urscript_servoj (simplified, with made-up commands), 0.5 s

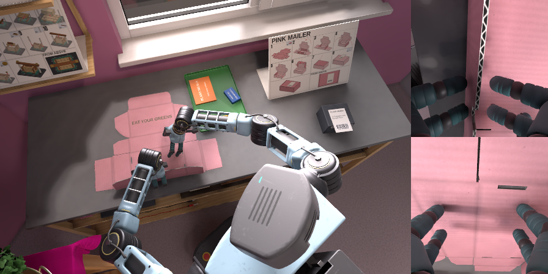R joints 55 16 -68 57 -113 61 58, 581 -48 804, 16 34 -93, -91 42 0, 88, tips 18 -51 131, 19 53 131, -19 53 131, -19 -53 131. L joints 56 21 -77 77 -122 80 30, 499 76 810, 5 -2 -100, 91 -42 5, 22, tips 19 18 107, 19 -20 107, -19 -19 107, -19 16 107. Torso joints 737. Base. Camera 94 146 1956, 33 -26 -91, -65 -76 -1
right: servoj([0.9530, 0.2728, -1.1910, 0.9886, -1.9676, 1.0611, 1.0194])
right: rq_move(53)
right: set_thumb([0.018, -0.051, 0.131])
right: set_index([0.019, 0.053, 0.131])
right: set_middle([-0.019, 0.053, 0.131])
right: set_ring([-0.019, -0.053, 0.131])
left: servoj([0.9787, 0.3707, -1.3451, 1.3494, -2.1332, 1.4023, 0.5244])
left: rq_move(206)
left: set_thumb([0.019, 0.018, 0.107])
left: set_index([0.019, -0.020, 0.107])
left: set_middle([-0.019, -0.019, 0.107])
left: set_ring([-0.019, 0.016, 0.107])
set_torso([0.737])
set_base([0.000, 0.000, 0.0000])

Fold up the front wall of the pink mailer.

right: servoj([0.9411, 0.2658, -1.1921, 0.9702, -1.9686, 1.0392, 1.0062])
right: rq_move(29)
right: set_thumb([0.019, -0.055, 0.131])
right: set_index([0.019, 0.060, 0.130])
left: servoj([0.8923, 0.4933, -1.3780, 1.5280, -2.2398, 1.2941, 0.6162])
left: rq_move(229)
left: set_thumb([0.019, 0.013, 0.106])
left: set_index([0.019, -0.014, 0.106])
left: set_middle([-0.019, -0.014, 0.106])
left: set_ring([-0.019, 0.011, 0.106])
set_base([0.000, 0.000, 0.0007])
